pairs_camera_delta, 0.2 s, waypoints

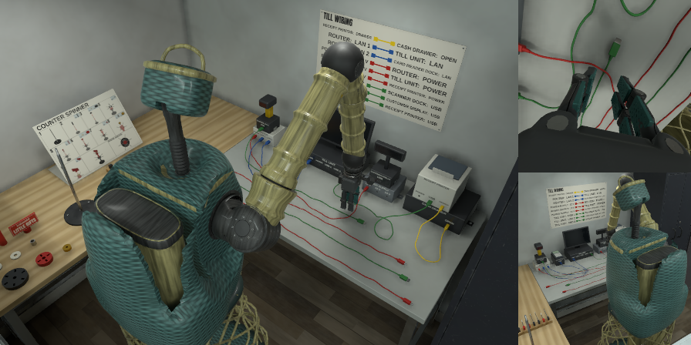R 363 120 1738, 6 77 63, -51 57 -64, 38. Base. Camera 1314, -3 -76 -65

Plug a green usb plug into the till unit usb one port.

position x=+1 y=+16 z=+13 rotation rx=+0.1 ry=+2.6 rz=+2.3 | base forward=+0 left=+0 turn_left=+0.0
